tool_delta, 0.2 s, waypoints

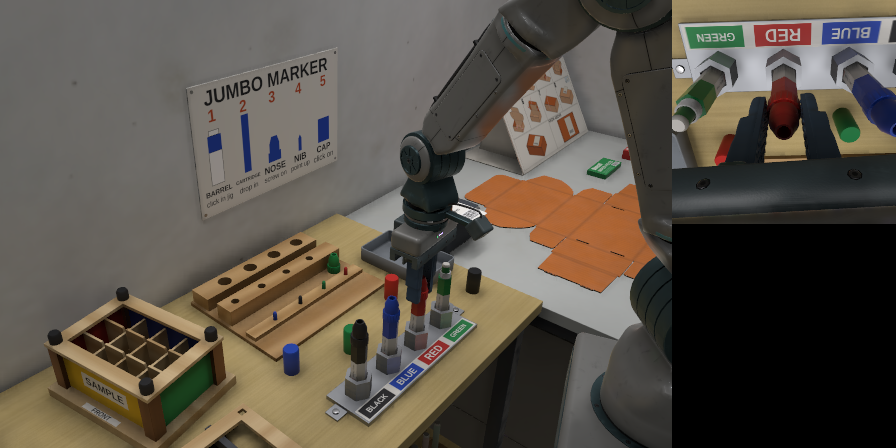R 128 548 767, -1 100 0, -62 0 -78, 25. Camera 652, 0 49 87, 100 0 0

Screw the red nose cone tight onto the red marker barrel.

R500500501500500500514
